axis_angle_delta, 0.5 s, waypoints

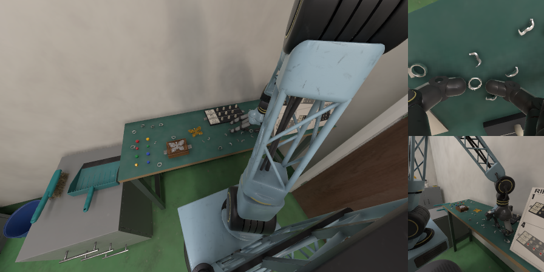R 436 -290 5, 12 2 -99, 45 89 7, 27, tips 0 -27 157, 30 122 160, 0 24 160, -30 124 157. Camera 12 176 624, 60 -22 -77, -35 -94 0

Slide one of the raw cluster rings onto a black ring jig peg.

position: 0.0 0.0 -0.3; rotation: -0.34 -0.74 0.58 0.1; gripper: 1.8; thumb: 0.0 0.5 0.0; index: 0.0 0.4 -0.4; middle: 0.0 -0.5 0.0; ring: 0.0 0.0 0.0
